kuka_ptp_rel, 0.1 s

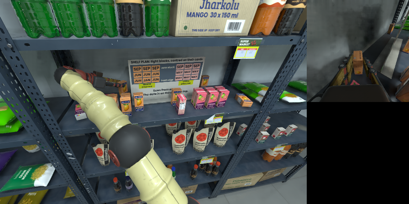R joints -38 38 5 40 -64 90 82, 776 261 87, 59 -68 -44, -75 -66 0, 32. Torso joints 34. Base. Head -10 32. Camera 66 181 396, 83 -15 -53, -17 -98 0

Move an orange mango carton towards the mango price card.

PTP_REL {A1 -0.02, A2 -0.08, A3 -0.04, A4 0.01, A5 0.00, A6 0.07, A7 -0.08}
GRIP(0.0)
